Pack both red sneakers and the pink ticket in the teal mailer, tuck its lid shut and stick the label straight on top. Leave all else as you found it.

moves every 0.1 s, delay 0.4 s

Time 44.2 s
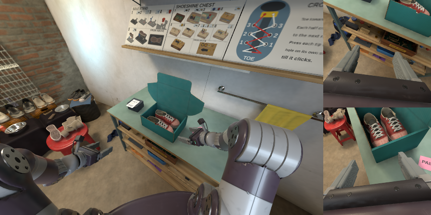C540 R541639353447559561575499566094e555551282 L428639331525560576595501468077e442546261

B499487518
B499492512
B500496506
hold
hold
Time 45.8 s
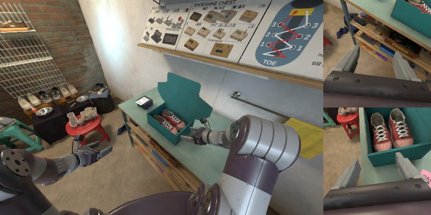C540 R546641355442559556569499572082e562552291 L428638331525560576595501468077e443547261

R544524516501481499500
R544524518501481499500
R542523520500481499500
R536521520499484498500
R529518518499486498500
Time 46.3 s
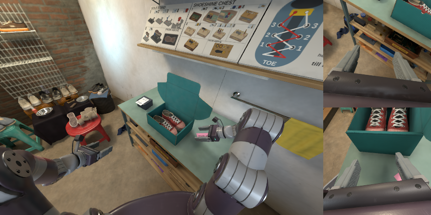C540 R569653364426560532539499592082e585572311 L428638331525560576595501468077e442547261

R520512514500490498500
R513508510501493499500
R506503505
hold
hold
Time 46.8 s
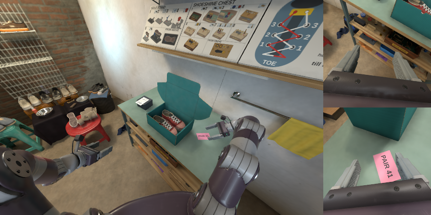C540 R589665374421561506509501600082e597600325 L428639331525560576595501468077e442547260

R499498500500500499500
hold
R496503500
R491511501
R487516502
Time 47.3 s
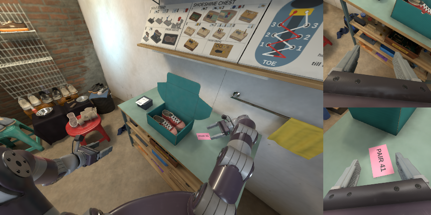C540 R592666376421562503504500600082e598605326 L428639331525560576595501468077e442547260

R485519502
R486517500
R490512499
R494507500
R495505499
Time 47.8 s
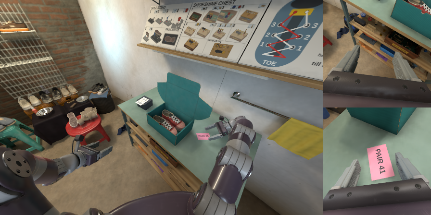C540 R588672377422562503504500600082e596607328 L428639331525560576595501468077e442547260

R494507499
hold
hold
R494504499500500501468
R494502499
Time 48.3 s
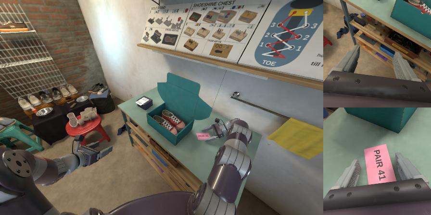C540 R585676378422562503504500600082e594608329 L428639331525560576595501468077e442547261

hold
R496502499
R498502499500500500500
hold
hold
R498490499
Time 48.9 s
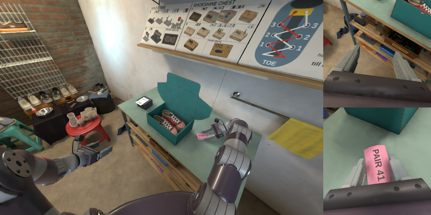C540 R584676378421562503504500600053e594607329 L428639331525560576595501468077e442547261

R497477497501501500500
R493465491503505502500
R487462483504509504500
R477457478505514505500
R468455477505517505500
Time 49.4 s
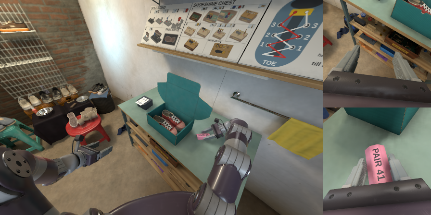C540 R583674377421562503504500600053e593603327 L428639331525560576595501468077e442547260

R460455485503518503500
R454460498501518502500
R451471515498516500500
R451481530496515499500
R452490539494515498500
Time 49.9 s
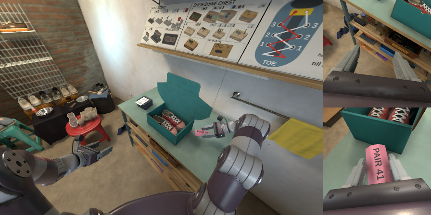C540 R572653368421555527528493596053e584572312 L428638331525560576595501468077e442547261

R454495543494515498500
R453498543495515498500
R453498541497515498500
R457498536498514498500
R462498532498513499500
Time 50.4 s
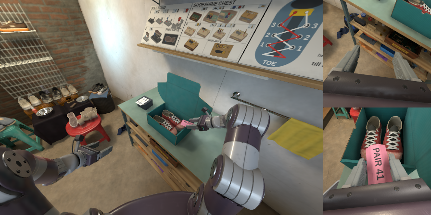C540 R546642381434560545555497584053e564561309 L428639331525560576595501468077e443547260

R471498525499510499500
R480498517500507500500
R490498508501504500500
R497498503
hold
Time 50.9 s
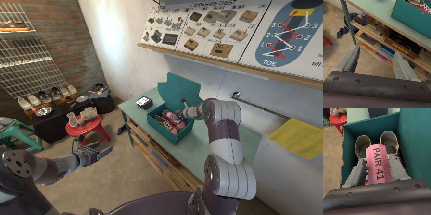C540 R524642401448565556574500568053e550562315 L428639331525560576595501468077e443547260

hold
R500507499
R500515499
R500517499
R500514499
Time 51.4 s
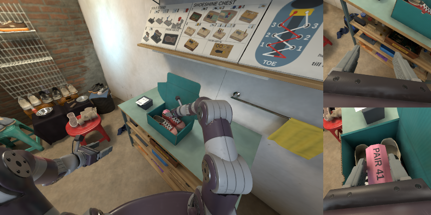C540 R520642404452565559577499564053e548563316 L428639331525560576595501468077e443547260

R500512498
R500511498
R500510499
R500509499
hold
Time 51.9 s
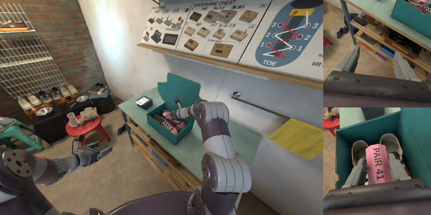C540 R520650404451565559577499564053e548567319 L428639331525560576595501468077e443547260

hold
R500499499
hold
R501500499500500500524
hold
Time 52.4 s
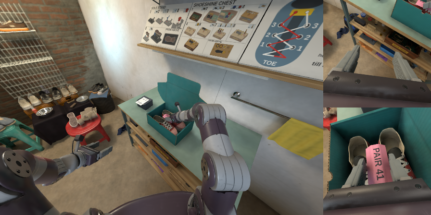C540 R520654404451565559577499564053e548570320 L428639331525560576595501468077e443547260

R500499499
hold
hold
hold
R500497499
